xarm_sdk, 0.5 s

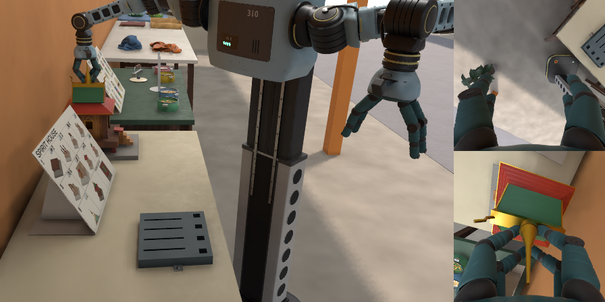R 154 -753 1045, 0 0 -100, 93 -36 0, 21, tips 19 -19 131, 19 18 131, -19 7 127, -19 -7 127. L 303 504 1217, 0 0 -100, 0 -100 0, 112, tips 19 66 131, 19 -66 131, -19 -66 131, -19 66 131. Base. Camera 1070 760 1500, -70 -58 -40, -66 75 6
right.set_servo_cartesian([154.0, -752.6, 1044.8, -180.0, -0.2, 68.8])
right.set_gripper_position(161)
right.move_thumb(18.8, -19.2, 130.9)
right.move_index(18.6, 18.2, 131.1)
right.move_middle(-18.6, 7.0, 126.8)
right.move_ring(-18.6, -6.8, 126.7)
left.set_servo_cartesian([302.8, 503.8, 1216.7, 180.0, 0.1, 0.0])
left.set_gripper_position(850)
left.move_thumb(18.6, 66.1, 131.0)
left.move_index(18.6, -66.2, 131.0)
left.move_middle(-18.6, -66.2, 131.0)
left.move_ring(-18.6, 66.2, 131.0)
base.move(0.0, 0.0, 0.0)

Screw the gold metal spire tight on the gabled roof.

right.set_servo_cartesian([141.5, -733.5, 1044.2, -179.7, 0.2, -0.6])
right.set_gripper_position(47)
right.move_thumb(18.9, -10.1, 128.1)
right.move_index(18.6, 3.5, 125.1)
right.move_middle(-18.6, 4.7, 125.8)
right.move_ring(-18.6, -4.4, 125.7)
left.set_servo_cartesian([302.8, 504.1, 1216.5, 179.9, 0.1, 0.0])
base.move(-0.1, 0.0, 0.0)
